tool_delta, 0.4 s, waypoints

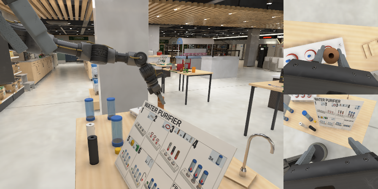R -189 -5 310, 32 86 39, 78 0 -63, 110. L 123 317 1024, 45 89 6, 15 -1 -99, 39. Base. Camera 480, 0 26 97, 100 0 0

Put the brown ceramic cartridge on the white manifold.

R500500500 L495501510500500500484 B500500500
